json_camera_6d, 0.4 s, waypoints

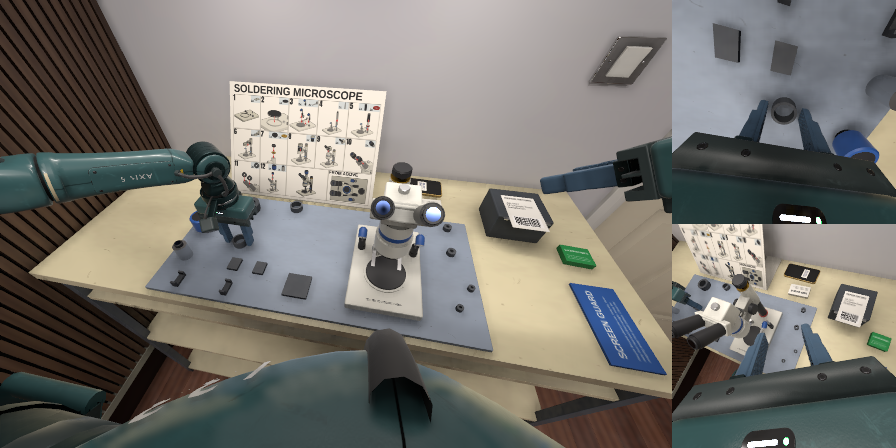R 289 -55 315, -25 2 97, 93 -26 25, 48. L -233 34 614, 0 69 72, -98 -13 12, 44. Base. Head 10 46. Camera 1344, 0 -70 -72
{"right": {"position": [0.289, -0.055, 0.315], "rotation": [-0.255, -0.966, -0.049, 0.933, -0.259, 0.250], "gripper": 0.048}, "left": {"position": [-0.233, 0.034, 0.614], "rotation": [-0.182, 0.707, -0.684, -0.983, -0.134, 0.124], "gripper": 0.044}, "base": [0.000, 0.000, 0.000], "head": [0.173, 0.802]}

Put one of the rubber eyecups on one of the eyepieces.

{"right": {"position": [0.289, -0.055, 0.315], "rotation": [-0.255, -0.966, -0.050, 0.933, -0.259, 0.250], "gripper": 0.048}, "left": {"position": [-0.233, 0.037, 0.617], "rotation": [-0.182, 0.707, -0.683, -0.983, -0.134, 0.123], "gripper": 0.044}, "base": [0.000, 0.000, 0.000], "head": [0.171, 0.801]}
